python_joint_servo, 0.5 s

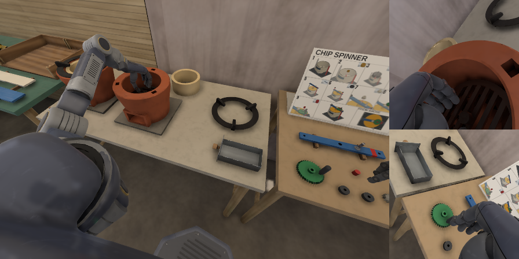R joints 76 76 -58 105 93 -94 -16, 416 -308 236, -7 -6 -100, 74 66 -10, 71, tips 15 3 126, 22 90 128, 3 89 129, -14 92 125, -31 89 109. L joints 68 75 -55 51 80 -79 -44, 540 549 158, -1 0 -100, -95 31 1, 38, tips 15 -20 124, 21 -73 125, 4 -74 125, -12 -73 122, -27 -76 109. Torso joints 465. Base. Camera 101 37 602, 56 30 -77, 47 -88 0
right.servo_j([1.326, 1.331, -1.008, 1.825, 1.623, -1.641, -0.275])
right.gripper.move(0.071)
right.move_thumb(0.015, 0.003, 0.126)
right.move_index(0.022, 0.090, 0.128)
right.move_middle(0.003, 0.089, 0.129)
right.move_ring(-0.014, 0.092, 0.125)
right.move_little(-0.031, 0.089, 0.109)
left.servo_j([1.184, 1.309, -0.956, 0.882, 1.401, -1.374, -0.769])
left.gripper.move(0.038)
left.move_thumb(0.015, -0.020, 0.124)
left.move_index(0.021, -0.073, 0.125)
left.move_middle(0.004, -0.074, 0.125)
left.move_ring(-0.012, -0.073, 0.122)
left.move_little(-0.027, -0.076, 0.109)
torso.move(0.465)
base.move(0.000, 0.000, 0.000)

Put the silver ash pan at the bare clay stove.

right.servo_j([1.222, 1.262, -1.237, 1.978, 1.255, -1.503, 0.279])
right.gripper.move(0.096)
right.move_thumb(0.015, -0.012, 0.123)
right.move_index(0.021, 0.105, 0.124)
right.move_middle(0.004, 0.107, 0.125)
right.move_ring(-0.012, 0.107, 0.121)
right.move_little(-0.028, 0.104, 0.103)
left.servo_j([1.174, 1.414, -0.940, 0.862, 1.447, -1.444, -0.728])
left.move_thumb(0.015, -0.021, 0.124)
left.move_index(0.021, -0.074, 0.125)
left.move_middle(0.004, -0.073, 0.125)
left.move_ring(-0.012, -0.074, 0.122)
left.move_little(-0.028, -0.076, 0.109)
